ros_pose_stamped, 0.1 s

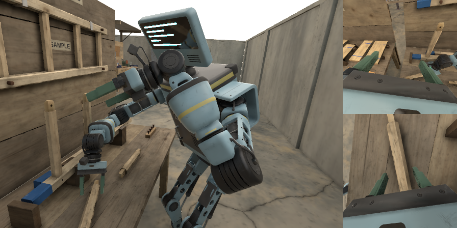R 560 1 69, 13 39 -91, 94 -34 -1, 68. L 552 218 506, 80 -37 -46, -55 -77 -33, 110. Base. Camera 662 749 620, -51 -82 -27, -85 52 6
right_pose: {position: {x: 0.5602, y: 0.0010, z: 0.0686}, orientation: {x: -0.800, y: -0.563, z: -0.168, w: 0.124}}
right_gripper: {position: 0.0675}
left_pose: {position: {x: 0.5516, y: 0.2182, z: 0.5059}, orientation: {x: 0.786, y: -0.338, z: 0.517, w: 0.013}}
left_gripper: {position: 0.1100}
base: {forward: 0.0000, left: 0.0000, turn_left: 0.000}

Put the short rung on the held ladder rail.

right_pose: {position: {x: 0.5678, y: 0.0100, z: 0.0634}, orientation: {x: -0.803, y: -0.564, z: -0.160, w: 0.109}}
left_pose: {position: {x: 0.5513, y: 0.2178, z: 0.5062}, orientation: {x: 0.786, y: -0.339, z: 0.518, w: 0.013}}
base: {forward: -0.0003, left: -0.0001, turn_left: 0.000}
